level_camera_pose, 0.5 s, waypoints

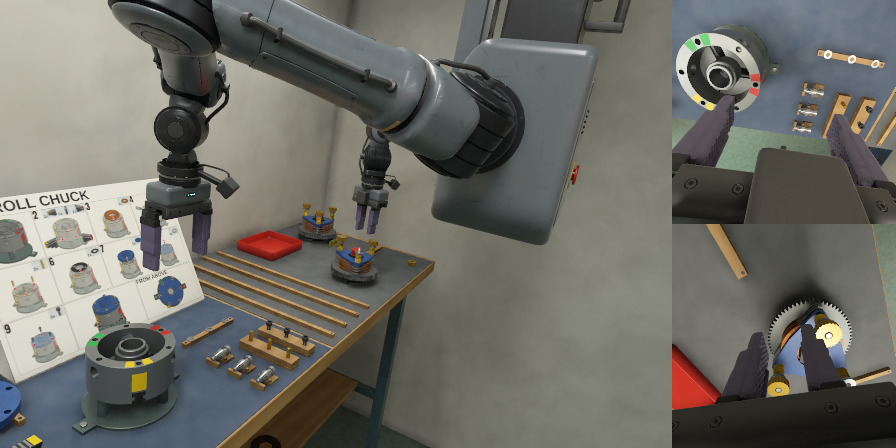R 141 386 1333, 0 100 0, 72 0 -69, 34. L -226 302 738, 0 100 0, 48 0 88, 94. Base. Camera 1376, 4 28 96, 99 -14 0
R535597583500600500572500431034 L443575435500600500548500588094 B500500500

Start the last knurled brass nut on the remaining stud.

R555604593500600500600500495035
